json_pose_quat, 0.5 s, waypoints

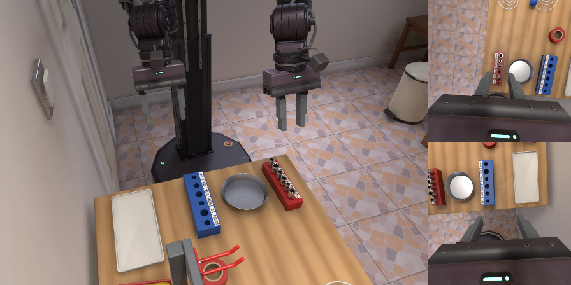R 503 -273 196, 35 -4 -94, -10 -99 1, 68. L 653 -30 214, 33 -2 -94, -7 -100 0, 34. Camera 1097 -407 671, -67 29 -68, 39 92 0
{"right": {"position": [0.503, -0.273, 0.196], "rotation": [0.012, 0.983, -0.050, 0.177], "gripper": 0.068}, "left": {"position": [0.653, -0.030, 0.214], "rotation": [0.004, 0.985, -0.036, 0.168], "gripper": 0.034}}

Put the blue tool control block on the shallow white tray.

{"right": {"position": [0.566, -0.232, 0.201], "rotation": [0.017, 0.964, -0.070, 0.256]}, "left": {"position": [0.654, -0.032, 0.211], "rotation": [0.006, 0.985, -0.037, 0.171]}}
